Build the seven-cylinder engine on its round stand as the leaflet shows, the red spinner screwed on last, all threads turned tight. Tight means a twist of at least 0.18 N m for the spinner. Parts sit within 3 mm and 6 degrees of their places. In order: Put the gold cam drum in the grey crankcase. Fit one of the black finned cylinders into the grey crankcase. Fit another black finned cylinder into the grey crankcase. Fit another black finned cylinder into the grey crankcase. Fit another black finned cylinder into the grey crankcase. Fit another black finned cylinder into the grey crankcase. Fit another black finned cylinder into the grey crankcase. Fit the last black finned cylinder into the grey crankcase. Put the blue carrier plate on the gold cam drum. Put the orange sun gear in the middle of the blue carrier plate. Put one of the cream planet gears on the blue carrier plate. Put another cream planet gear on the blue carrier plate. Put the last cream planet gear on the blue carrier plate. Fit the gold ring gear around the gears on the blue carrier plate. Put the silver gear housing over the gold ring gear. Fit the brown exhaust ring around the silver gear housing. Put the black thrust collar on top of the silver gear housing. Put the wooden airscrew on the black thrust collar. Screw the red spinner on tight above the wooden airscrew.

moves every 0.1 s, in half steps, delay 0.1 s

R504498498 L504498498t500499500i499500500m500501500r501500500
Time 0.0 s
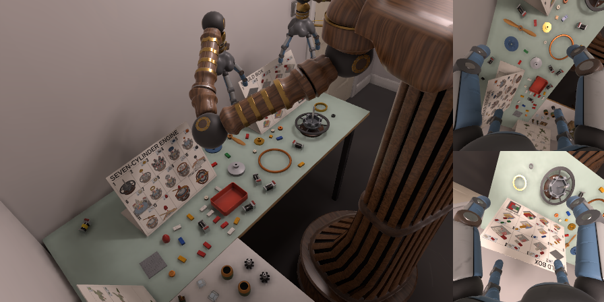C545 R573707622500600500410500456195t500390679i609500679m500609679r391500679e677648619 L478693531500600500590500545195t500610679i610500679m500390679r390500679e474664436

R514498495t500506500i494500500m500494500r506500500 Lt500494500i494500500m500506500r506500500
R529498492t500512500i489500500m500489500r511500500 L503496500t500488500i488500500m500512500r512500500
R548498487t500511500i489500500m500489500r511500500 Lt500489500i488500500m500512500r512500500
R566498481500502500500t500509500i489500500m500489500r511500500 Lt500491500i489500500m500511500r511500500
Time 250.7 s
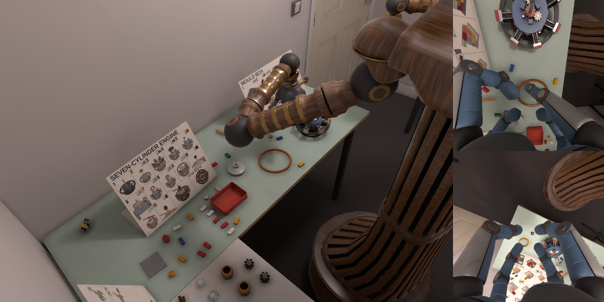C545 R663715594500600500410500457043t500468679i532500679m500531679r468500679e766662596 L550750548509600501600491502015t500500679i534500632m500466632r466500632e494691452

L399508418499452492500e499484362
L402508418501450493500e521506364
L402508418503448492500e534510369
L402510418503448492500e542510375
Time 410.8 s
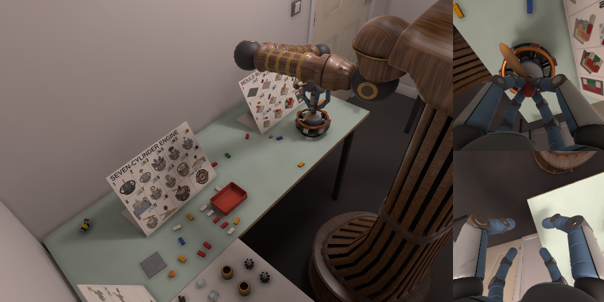C545 R664763622500600500406500533083t500449678i552500679m500551678r448500679e762686589 L587756578500600500414500552022t500521679i521499679m500479679r479500678e508650520

L498496496500596500500
L498496496500594500500e507476508
L498496496502594501500
L498496496502596501500
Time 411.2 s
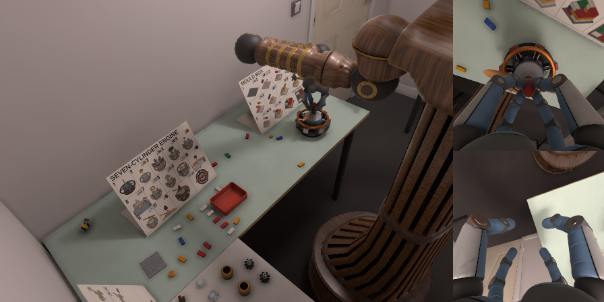C545 R664762622500600500406500533083t500449678i552500679m500551678r448500679e762686589 L588755578500600500471500596022t500521679i521499679m500479678r479500678e509644522

L498494496500596500500e504482508
L498496496500596500500
L497494498500586500500e503484505
L497496498500570500500m504520488r520499489
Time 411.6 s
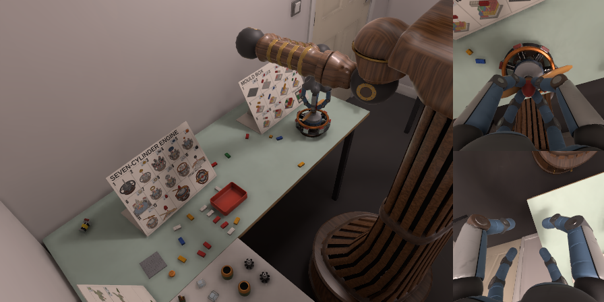C545 R664763622500600500406500533083t500449678i552500679m500551678r448500679e762687589 L587756578500600500542500591022t500521679i521500679m500480678r480500678e510640523

L498496496500544500500
L498494496500518500500
hold
hold
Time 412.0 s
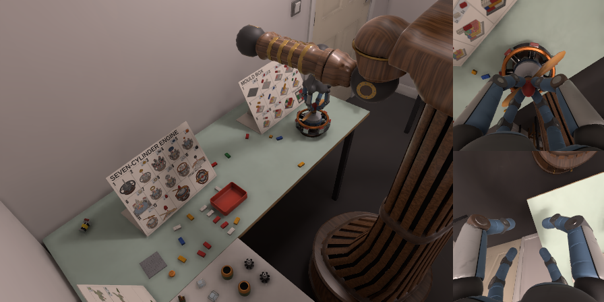C545 R664763622500600500406500533083t500449678i552500679m500551678r448500679e762686589 L587756578500600500565500576022t500521679i521500679m501480678r480500678e511638524

Lt500489494i484504492m503515492r514500493
L497496498500498500500t500497498i495501498m501504498r504500498
L497496498500496500500t500501500i501500500m500499500r499500500
L498496499500492500500t500501500i501500500m500498500r499500500
L498496499500472500500t500501499i502500499r499500499e502502501
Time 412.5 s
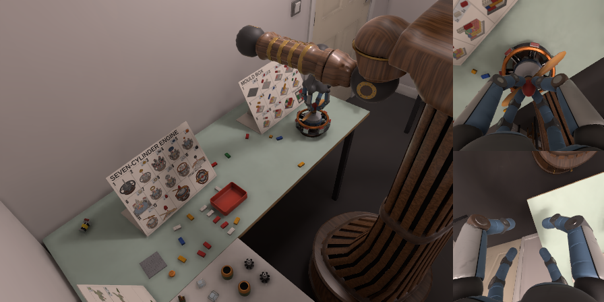C545 R664762622500600500406500533083t500449678i552500679m500551678r448500679e762686589 L587755578500600500564499577025t500523680i523500680m500478679r478500679e510638524

L500498497500450500500t500502499i502500499m500498499r498500499
L500498497500428500500t500505499i505500499m500495499r495500499e500512500
L500498497500410500500i504500500m500495500r495501500
L500498497500404500500r495501500
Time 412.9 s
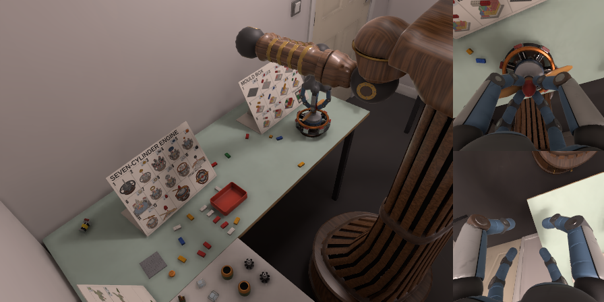C545 R664763622500600500406500533083t500449678i552500679m500551678r448500679e762686589 L587755578500600500525500597032t500527679i526500678m501475678r474499678e510639523

L501500496500404500500t500501500r498501500e495524493
L500500497500404500500t500499500r500500501
L500500497500404500500e498522496
L500500497500404500500
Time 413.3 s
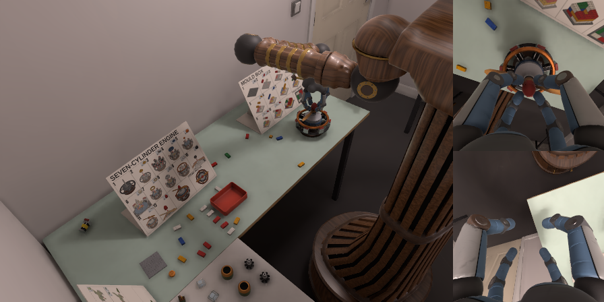C545 R664763622500600500406500533083t500449678i552500679m500551678r448500679e762685589 L587755578500600500453500588036t500528679i528500679m501473678r471500679e509645521

L500498497500404500500e498520496
L500498497500404500500
L500498497500406500500
L500500497500406500500m499500500e499526494
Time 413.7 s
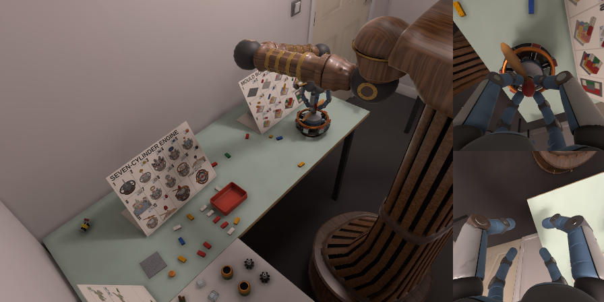C545 R664763622500600500406500533083t500449678i552500679m500551678r448500679e762686589 L587755578500600500406500533036t500528679i528500679m501472678r472500679e508649520

L500500497500404500500
L500498497500404500500
L501500496500404500500e499532492
L500498497500404500500
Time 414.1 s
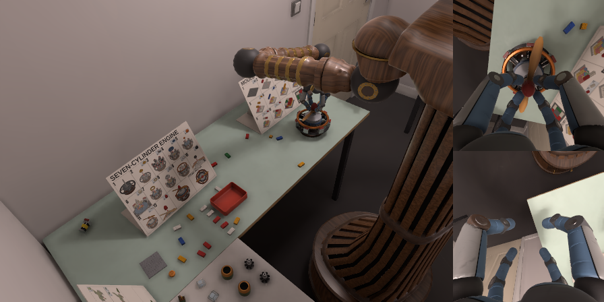C545 R664763622500600500406500533083t500449678i552500679m500551678r448500679e762686589 L587755578500600500408500461036t500528679i528500679m500473678r472500679e507656517

L500498497500404500500e501528493
L500500497500404500500
L500500497500404500500
L500500497500404500500e503536490
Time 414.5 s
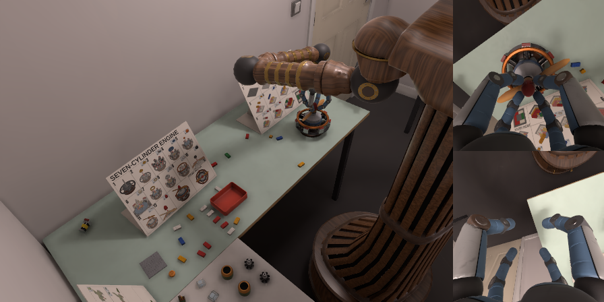C545 R664763622500600500406500533083t500449678i552500679m500551678r448500679e762686589 L587755578500600500458500409036t500528679i528500679m500473678r472500679e507662515

L500498497502404501500
L500498497500404500500e504538488
L500500497500404500500
L500500497500406500500e506536489
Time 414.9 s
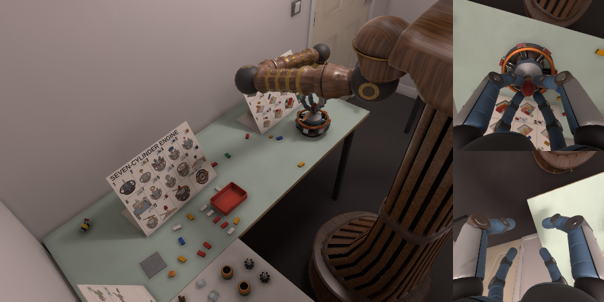C545 R664763622500600500406500533083t500449678i552500679m500551678r448500679e762686589 L587755578500600500531500405036t500528679i528500679m500473678r472500679e507671512

L500500497500406500500
L498498499502402501500e510542487
L500498497502400501500
L500498497500400500500e514546486
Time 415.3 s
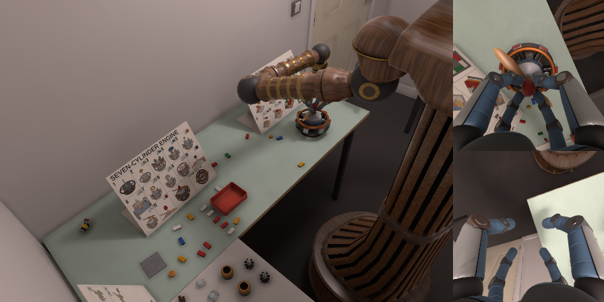C545 R664763622500600500406500533083t500449678i552500679m500551678r448500679e762686589 L587755578500600500587500451036t500528679i528500679m500473678r472500679e509680509

L501500496500400500500
L500500497500412500500e514540488
L500500497502428501500
L500498497502454501500
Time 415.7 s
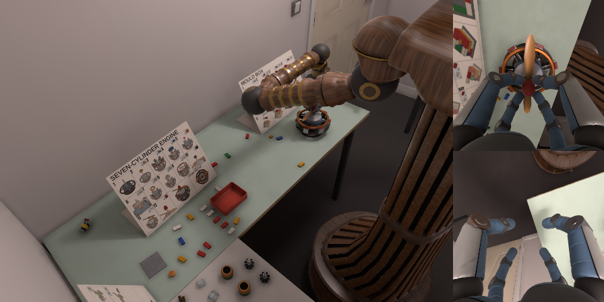C545 R664763622500600500406500533083t500449678i552500679m500551678r448500679e762686589 L587755578500600500598500519036t500528679i528500679m500473678r472500679e512690506

L501498496500482500500
hold
hold
Lt500497500i497500500m500502500r504500499
L500500497500502500500t500496500i495500500m500504500r506500499
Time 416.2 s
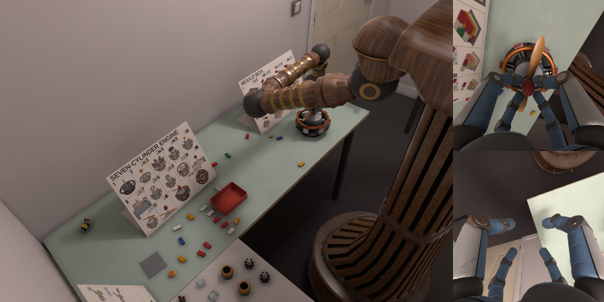C545 R664763622500600500406500533083t500449678i552500679m500551678r448500679e762686589 L587755578500600500594500533036t500528679i528500679m500473678r472500679e513693505

L500498497500504500500t500495500
L500498497500508500500t500495500i495500500m500504500r505500500
L500498497502526501500t500501500i500499500m500504500r504500500e494482508
L500498497502550501500i500500499m500504500r499500500
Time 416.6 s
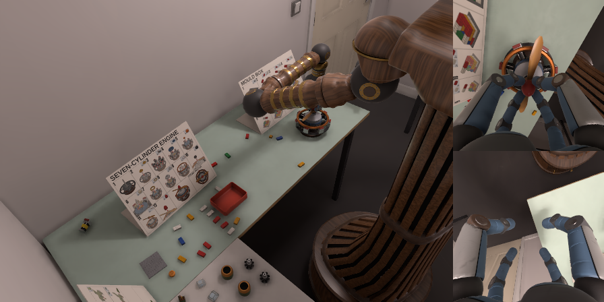C545 R664763622500600500406500533083t500449678i552500679m500551678r448500679e762686589 L587755578500600500596500527027t500523679i524500679m500476679r477500679e513693505

L498498496500574500500t500496498i494501497m501504498r505500498e486460514
L500500497498592499500t500489495i485501493m501511493r513500493
L498498499500600500500t500484493i478501489m501519489r520500489e486452517
L500498497501600498500t500485492i478501488m501519488r520500488
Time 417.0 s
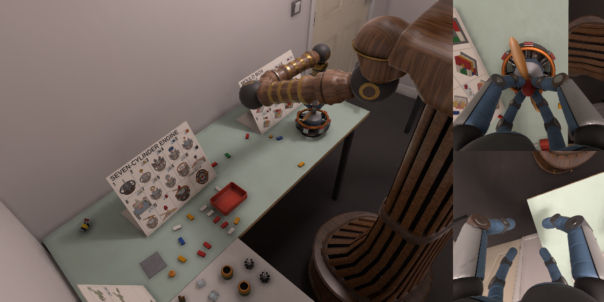C545 R664763622500600500406500533083t500449678i552500679m500551678r448500679e762686589 L587755578500600500595500468023t500522678i522499678m499479678r480500678e510685508

L500496497500598500500m501519489e490456515
L500496497500596500500e490454515
L500496497500596500500i479502488
L500496497500596500500e496460515
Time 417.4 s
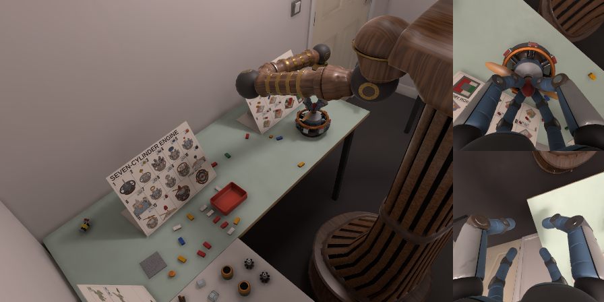C545 R664763622500600500406500533083t500449678i552500679m500551678r448500679e762686589 L587755578500600501547501412022t500521678i521498678m499479677r480500678e508675511

L500496497500596500500
L500496497500596500500e498458516
L500496497500596500500
L501496496500596500500
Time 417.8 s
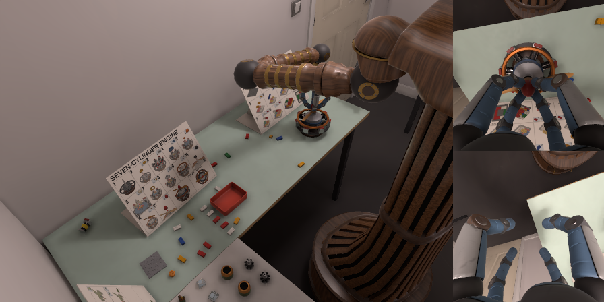C545 R664763622500600500406500533083t500449678i552500679m500551678r448500679e762686589 L587755578500600500476500403022t500521678i521498678m499479677r480500678e507666514

L499496494500594500500e502464514
L499496494500594500500
L499496494500596500500
L499496494500596500500e505468514
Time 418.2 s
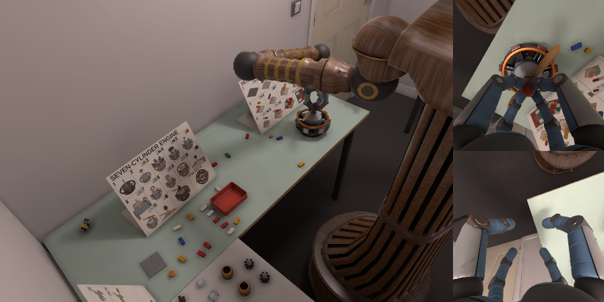C545 R664763622500600500406500533083t500449678i552500679m500551678r448500679e762686589 L587755578500600500417500444022t500521678i521498678m498479677r480500678e507658517

L499496494502596501500
L499496494500596500500i479503489m503518490r520499489
L499496494500596500500e504476508
L498496496500596500500
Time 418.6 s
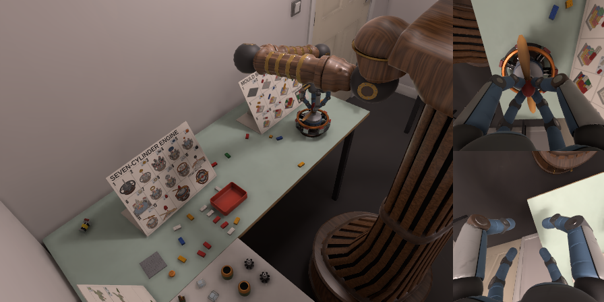C545 R664763622500600500406500533083t500449678i552500679m500551678r448500679e762686589 L587755578500600500403500524022t500521678i521498678m498479677r480500678e508651519

L498496496500596500500e507472513
L499496494502596501500
L498496496502596501500
L497496495500594500500e505480507
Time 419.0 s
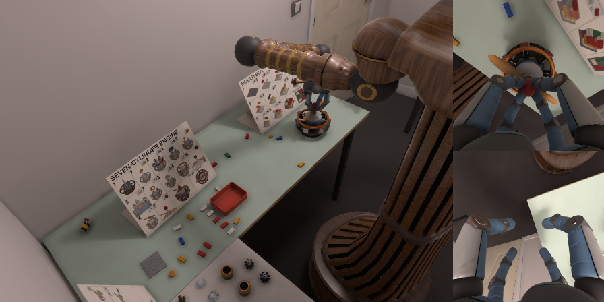C545 R664763622500600500406500533083t500449678i552500679m500551678r448500679e762687589 L588755578500600501437500577022t500521678i521499678m499479677r480500678e509646521

L497496495500594500500
L497496495500596500500e507480508
L498496496500596500500
L498496496500596500500e507478511
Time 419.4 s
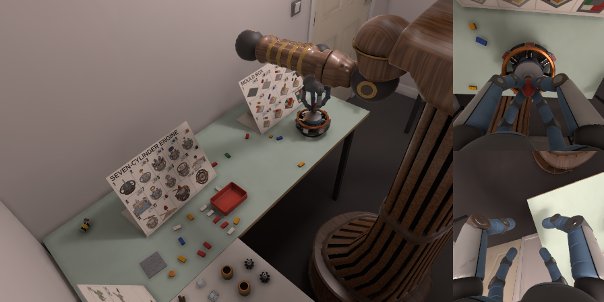C545 R664762622500600500406500533083t500449678i552500679m500551678r448500679e762686589 L588755578500600500505500600022t500521678i521499678m499479677r480500678e510642523

L497496495500586500500
L498496496500570500500
L497496498500544500500
L497496498500518500500i478502487r520499488
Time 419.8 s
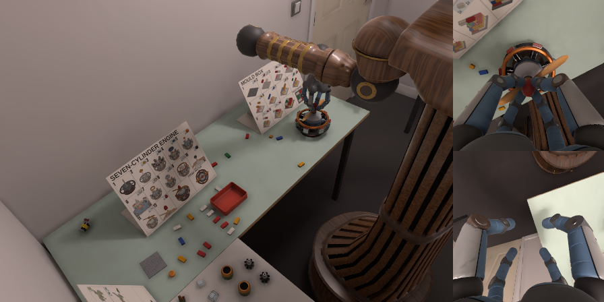C545 R664763622500600500406500533083t500449678i552500679m500551678r448500679e762686589 L588756578500600500560500580022t500521678i521499678m499479677r480500678e511638524

hold
hold
Lt500490495i484502492m501512494r514499492
L498496496500496500500t500497499i495500498m500504499r504500498
Lt500501500i501500500m500499500r499500500
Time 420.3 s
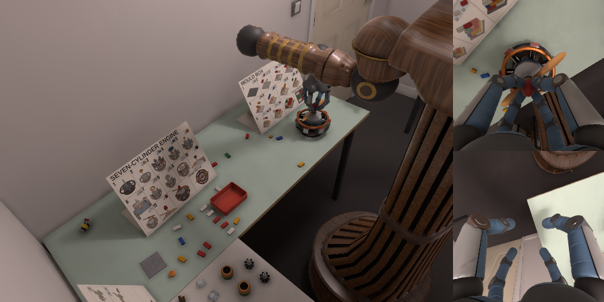C545 R664763622500600500406500533083t500449678i552500679m500551678r448500679e762686589 L588756578500600500563500577022t500521678i521499678m499479678r480500678e511638524

L497496498500492500500t500501500i501500500m500499500r499500500
L497496498500474500500t500502499i502500499m500498499r498500499e500502500
L498498496500452500500t500502499i502500499m500498499r498500499
L500498497500430500500t500503499i503500499m500497499r498500499e500510500
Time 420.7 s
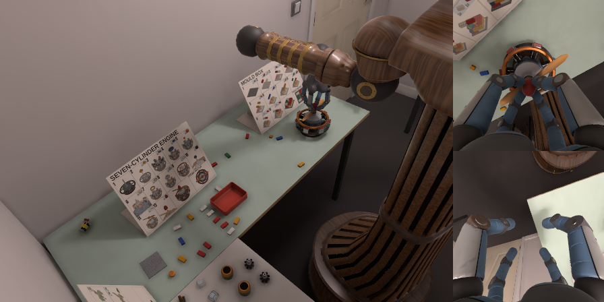C545 R664763622500600500406500533083t500449678i552500679m500551678r448500679e762686589 L587755578500600500555500583027t500524679i523499679m499478678r477500679e511638524

L500498497500414500500i503500500m500498500
L500498497500410500500
L500500497500408500500t500499500i501500501e495524493
L500500497502406501500t500499500
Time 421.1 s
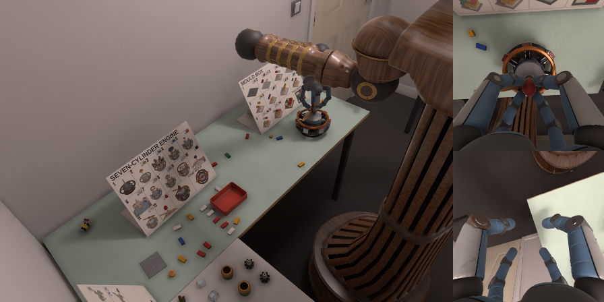C545 R664763622500600500406500533083t500449678i552500679m500551678r448500679e762686589 L587755578500600500498500600032t500527678i526499678m499475677r475499678e509642522

L501498498502406501500e497522495
L501500496500404500500e497522495
L500500497500404500500
L500498497500404500500t500501501i501500500m500499501r499500501e497522495
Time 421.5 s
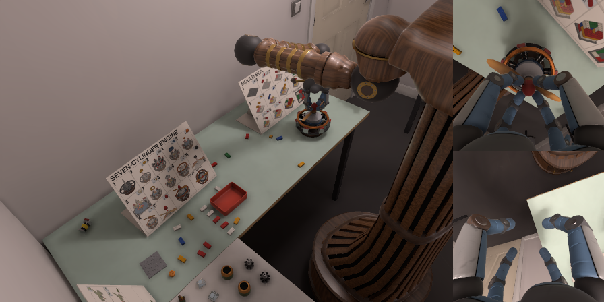C545 R664763622500600500406500533083t500449678i552500679m500551678r448500679e762686589 L587755578500600500432500573031t500526678i527499679m499475677r475499678e508646521

L500498497500404500500m501498501
L500498497500404500500t500501501r498500501
L500498497500404500500t500501500i501501500e497530490
L500500497500404500500m500499501e497528490
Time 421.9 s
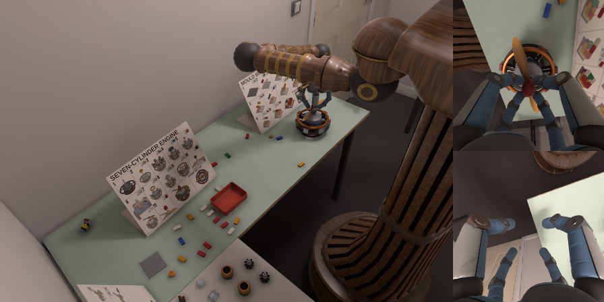C545 R664763622500600500406500533083t500449678i552500679m500551678r448500679e762686589 L587755578500600500400500508034t500527679i527499679m500474678r474499679e507652519

L500500497500404500500e499530492
L500500497500404500500e499530492
L500498497500404500500
L500500497500404500500e500534490
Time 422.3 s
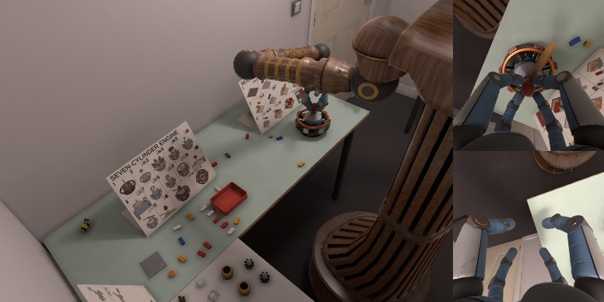C545 R664763622500600500406500533083t500449678i552500679m500551678r448500679e762686589 L587755578500600500421500438035t500528679i528500679m500473679r473499679e507658517

L500500497500404500500
L500498497500402500500e502532491
L500498497502402501500
L500498497502404501500
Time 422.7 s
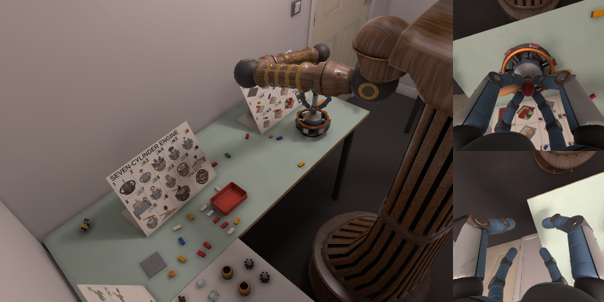C545 R664763622500600500406500533083t500449678i552500679m500551678r448500679e762686589 L587755578500600500484500401035t500528679i528500679m500473679r473499679e507665514

L501500496500404500500e504538488
L500500497501404498500
L500500497500404500500e507538488
L500498497500404500500
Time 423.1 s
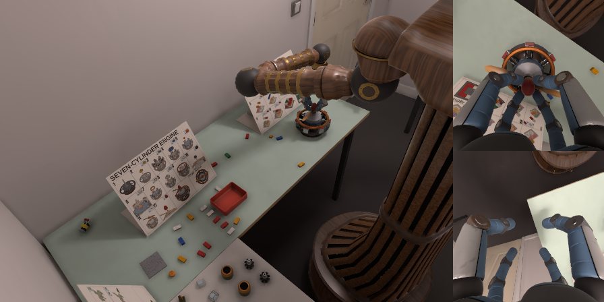C545 R664763622500600500406500533083t500449678i552500679m500551678r448500679e762686589 L587755578500600500555500417035t500528679i528500679m500473679r473499679e507674511

L500498497500404500500e511542489
L500500497500404500500
L500500497502404501500e514544488
L500498497502402501500
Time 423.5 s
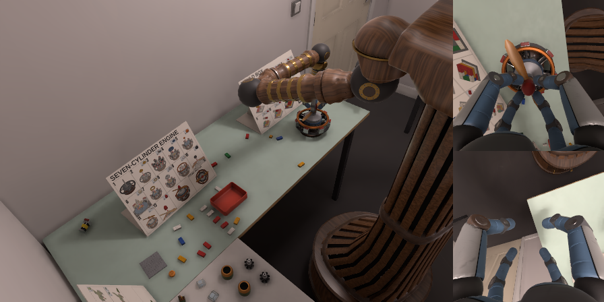C545 R664763622500600500406500533083t500449678i552500679m500551678r448500679e762686589 L587755578501600500599499485035t500528679i528500679m500473679r473499679e510686507

L500498497500410500500e517542488
L500500497500428500500
L500500497502454501500
L500500497502480501500
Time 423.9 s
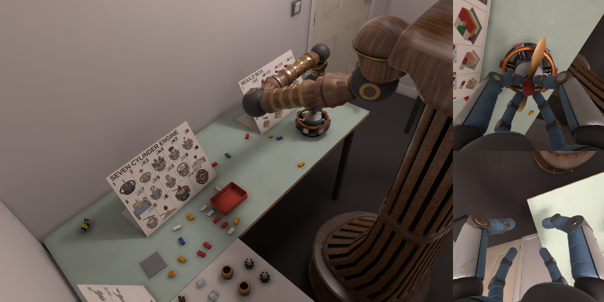C545 R664762622500600500406500533083t500449678i552500679m500551678r448500679e762686589 L587755578501600500591499541035t500528679i528500679m500473679r473499679e513693505

hold
hold
Lt500498500i497500500m500503500r503501500
L500498497500502500500t500496500i495500500m500506500r505501500
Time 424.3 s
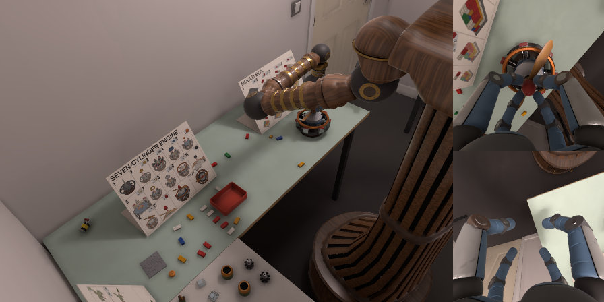C545 R664763622500600500406500533083t500449678i552500679m500551678r448500679e762686589 L587755578500600501587500549035t500528679i528500679m500473679r473499679e514695504

Lt500496500
L500498497500508500500t500496500i495500500m500506500r506500500
L500498497500528500500t500501500i495500500r506500500e493480509
L500500497500550500500t500497498i495500497m500506497r505500497
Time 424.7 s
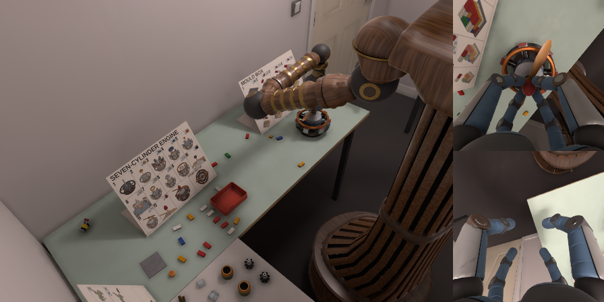C545 R664763622500600500406500533083t500449678i552500679m500551678r448500679e762686589 L587755578500600500590500544027t500524679i524500679m499477680r477500680e514694504

L500500497500574500500t500491495i487501493m501514492r513499492e486460514
L500498497500592500500t500486493i480501488m501521487r520499487
L500498497500598500500t500486493i479501488m501521487r521498488e483452515
L500496497500600500500
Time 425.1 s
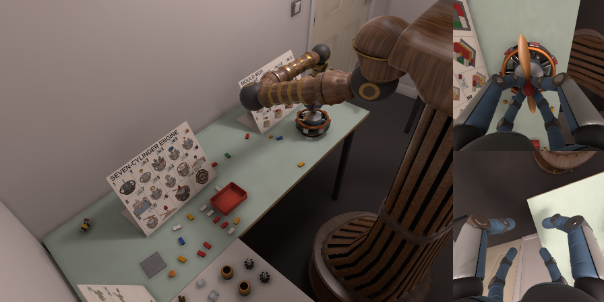C545 R664763622500600500406500533083t500449678i552500679m500551678r448500679e762686589 L587756578500600500599500486023t500522678i522499678m499480678r480501678e511686507

L500496497500600500500e489452517
L501496496498598499500
L501496496498596499500m502521488e493460515
L499494494500594500500
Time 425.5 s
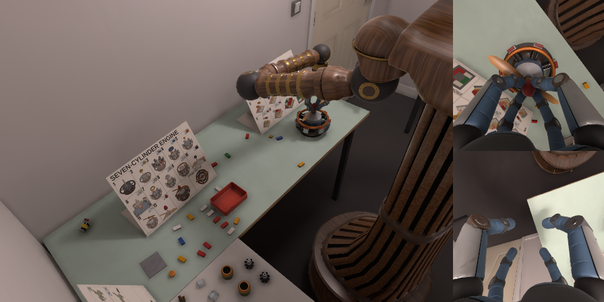C545 R664763622500600500406500533083t500449678i552500679m500551678r448500679e762686589 L587756578500600500562500422022t500521677i522498678m498480678r480501678e508676511

L499494494500594500500e496460515
L501496496500596500500
L499496494500596500500e499462514
L499494494498596499500
